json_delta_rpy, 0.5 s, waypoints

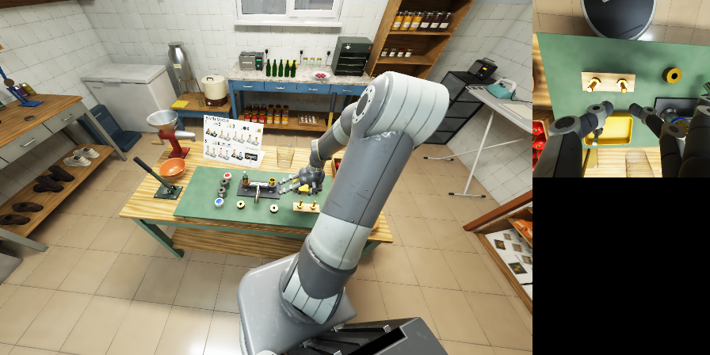R 450 -224 176, 3 7 -100, 41 91 8, 26, tips 0 -26 176, 30 123 159, 0 23 178, -30 124 157. Base. Head -19 49. Camera 13 132 896, 62 -21 -75, -33 -94 0

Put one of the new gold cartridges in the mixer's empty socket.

{"arm": {"position": {"x": -13.1, "y": 15.0, "z": -17.5}, "rotation": {"roll": 0.1, "pitch": 0.1, "yaw": 0.5}, "thumb": {"thumb_x": 0.0, "thumb_y": -0.2, "thumb_z": 0.0}, "index": {"index_x": 0.0, "index_y": 2.6, "index_z": -2.7}, "middle": {"middle_x": 0.0, "middle_y": 0.1, "middle_z": -0.1}, "ring": {"ring_x": 0.0, "ring_y": 0.1, "ring_z": -0.1}}, "base": {"forward": 0.1, "left": 0.0, "turn_left": 0.0}, "head": {"pan": 0.1, "tilt": 0.1}}
